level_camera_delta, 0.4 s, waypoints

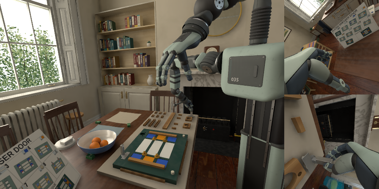R 409 458 1256, 49 84 -21, 40 0 92, 9, tips 13 29 104, 20 51 105, 5 51 105, -9 34 52. L 84 55 393, 0 100 0, 90 0 44, 81, tips 13 10 103, 18 -89 104, 3 -89 105, -11 -90 102. Base. Camera 539, -1 23 97, 100 6 0

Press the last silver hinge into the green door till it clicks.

R467468477500484500491t502518493i499491497m500491496r500500498 L500500500500500500500 B500500500
